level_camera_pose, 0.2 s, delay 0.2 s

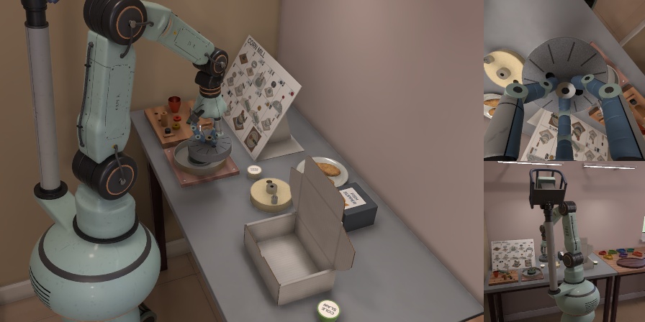R -63 886 1286, 0 100 0, -56 0 83, 19, tips 0 -17 146, 17 9 147, -14 8 146. Base. Camera 1082, 2 60 80, 100 -3 0
R484721571500600500444500583019t500500500i500500500m500500500 B500500500

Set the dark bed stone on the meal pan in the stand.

R478708593498600500451499587024t501529482i462477467m534483472
